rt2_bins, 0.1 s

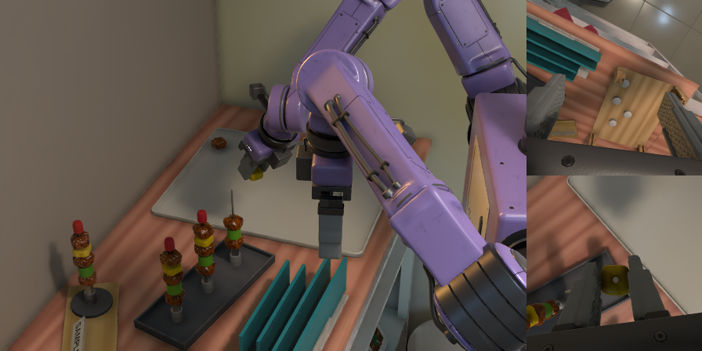R 504 -260 207, 38 -39 -84, -72 -70 0, 29. L 342 165 402, 0 0 -100, 0 100 0, 94. Base. Camera 313 1070 1089, 11 -82 -56, -99 -11 -3

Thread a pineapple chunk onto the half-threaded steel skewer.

0 134 135 128 128 130 138 185 128 128 128 128 128 128 0 128 128 128
